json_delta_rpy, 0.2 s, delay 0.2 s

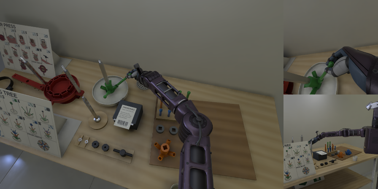R 719 -320 140, 55 68 -49, 62 -72 -30, 4, tips 13 28 104, 20 44 104, 5 46 106, -9 36 47, -18 35 43. Base. Camera 198 -163 747, 52 -22 -83, -46 -89 -5

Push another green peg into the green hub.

{"arm": {"position": {"x": 1.3, "y": 3.2, "z": -2.7}, "grip": 0.00}, "base": {"forward": 0.0, "left": -0.1, "turn_left": 0.0}}
